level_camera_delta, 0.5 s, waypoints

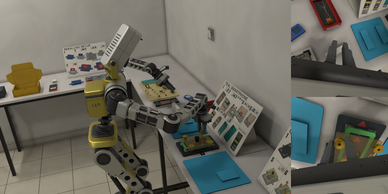R 231 991 1601, 0 100 1, 63 0 -78, 25. L 100 887 2002, 66 70 -27, -38 0 -93, 14. Base. Camera 1835, -4 42 91, 99 10 0

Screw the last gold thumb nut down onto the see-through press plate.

R500505500500631500494 L500500500 B500500500
